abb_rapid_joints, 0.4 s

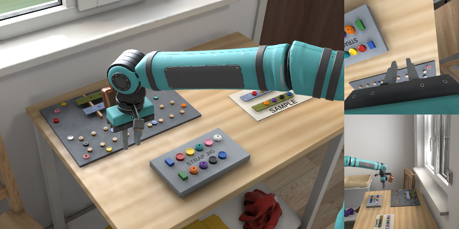R joints -14 3 105 0 71 37, 661 145 95, 0 0 -100, 40 92 0, 25. Base. Camera 91 809 923, 43 -64 -64, -81 -59 4
MoveAbsJ [-13.6,3.4,105.0,-0.1,71.5,37.1], vmax, fine, tool0;
g_MoveTo 25.3;
Set_base [0.0,0.0,0.0];

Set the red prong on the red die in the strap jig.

MoveAbsJ [-15.4,13.7,94.2,-0.1,71.8,43.9], vmax, fine, tool0;
Set_base [-0.2,0.0,0.0];
